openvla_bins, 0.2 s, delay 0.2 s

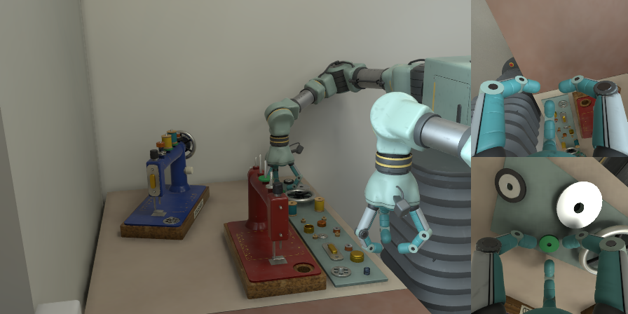R 142 103 1670, 3 96 29, 15 28 -95, 44, tips 0 -30 132, 26 15 133, -26 15 132. L 274 164 931, 3 96 29, -91 14 -38, 33, tips 0 24 133, 21 -12 132, -21 -12 132. Base. Camera 600, -3 -96 -29

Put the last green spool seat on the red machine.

128 131 129 125 128 128 68 128 133 128 125 126 128 131 127 128 128 128 128 128 128 128 60 128 128 128 128 128 128 128 128 128 128 128 128
